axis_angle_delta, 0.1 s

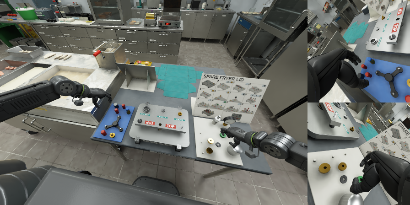R 401 -326 900, 0 1 -100, 87 50 0, 22, tips 13 15 90, 14 64 91, 5 36 62, -8 34 55, -18 32 50. L 443 350 1004, 0 0 -100, -82 57 0, 51, tips 12 -7 104, 20 -71 105, 5 -71 105, -8 -34 55, -18 -33 50. Base. Camera 128 14 1439, 64 12 -76, 18 -98 0

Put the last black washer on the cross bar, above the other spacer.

right position: 0.0 -0.3 -4.0; rotation: -0.66 0.31 -0.69 0.4; gripper: 2.2; thumb: 0.0 0.0 0.0; index: 0.0 0.0 0.0; middle: 0.0 0.0 0.0; little: 0.1 0.0 -0.1
left position: 0.1 0.0 0.0; gripper: 5.1; thumb: 0.0 0.0 0.0; index: 0.0 0.0 0.0; middle: 0.0 0.0 0.0; ring: 0.0 0.0 -0.1; little: 0.0 0.0 0.0
base: 0.0 0.0 0.0
